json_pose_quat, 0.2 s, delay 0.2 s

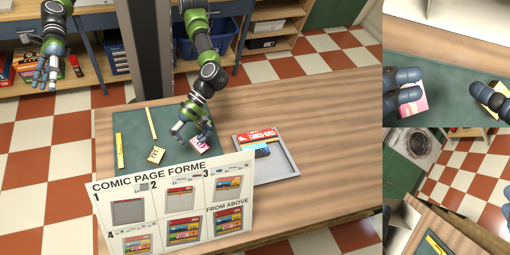R 472 -212 257, 81 -18 -56, -51 -69 -51, 126, tips 0 -75 146, 12 74 147, -12 74 147. L 558 240 97, 51 3 -86, 35 -92 18, 48, tips 0 33 129, 12 -32 131, -12 -32 131. Base. Camera 966 219 794, -56 2 -83, -2 100 4
{"right": {"position": [0.472, -0.212, 0.257], "rotation": [0.105, -0.798, 0.376, -0.458], "gripper": 0.126, "thumb": [0.000, -0.075, 0.146], "index": [0.012, 0.074, 0.147], "middle": [-0.012, 0.074, 0.147]}, "left": {"position": [0.558, 0.240, 0.097], "rotation": [0.040, 0.944, 0.194, 0.262], "gripper": 0.048, "thumb": [0.000, 0.033, 0.129], "index": [0.012, -0.032, 0.131], "middle": [-0.012, -0.032, 0.131]}, "base": [0.000, 0.000, 0.000]}

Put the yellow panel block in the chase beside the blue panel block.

{"right": {"position": [0.472, -0.212, 0.256]}, "left": {"position": [0.572, 0.121, 0.084], "rotation": [0.006, 0.989, -0.136, 0.064]}}
